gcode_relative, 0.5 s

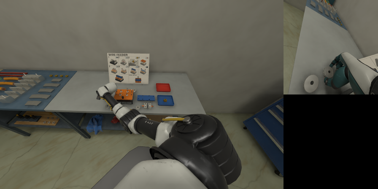R 659 -195 20, 0 0 -100, 98 18 0, 24, tips 15 19 125, 15 73 126, 6 45 63, -10 42 56, -22 42 51. Base. Head -43 47. Camera 53 -57 675, 50 -46 -73, -68 -74 0

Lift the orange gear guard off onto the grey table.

G91 G1 X-35.5 Y-28.0 Z81.7 A-1.4 B-2.7 C-15.9 S27.7
M100 (thumb) -0.1 -0.2 0.0
M100 (index) 0.0 1.4 0.0
M100 (middle) 0.0 -0.6 8.0
M100 (ring) 0.2 -2.1 6.2
M100 (little) -0.2 -0.8 4.1
